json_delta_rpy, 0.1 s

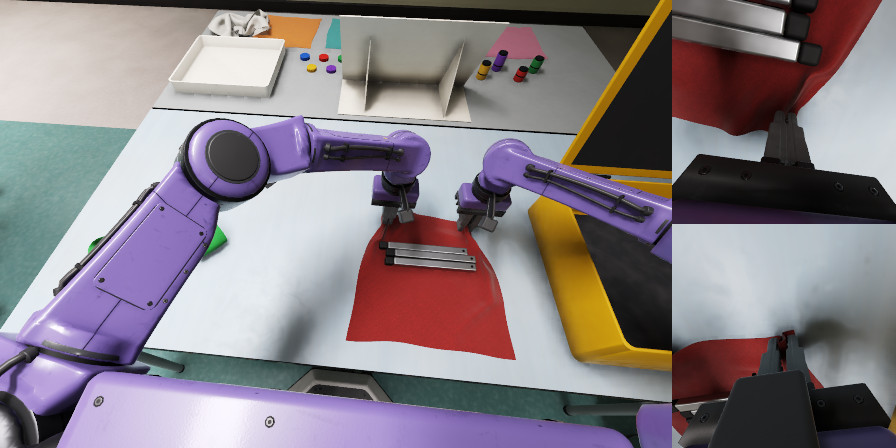R 531 -264 13, 0 0 -100, -1 -100 0, 11. L 535 -79 13, 0 0 -100, 1 100 0, 2. Base. Head 6 57. Camera 117 7 614, 54 5 -84, 10 -100 0

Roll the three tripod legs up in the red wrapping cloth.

{"right": {"position": {"x": 0.0, "y": 1.4, "z": 0.0}, "grip": 0.07}, "left": {"position": {"x": 0.1, "y": -1.5, "z": 0.0}, "grip": 0.00}}
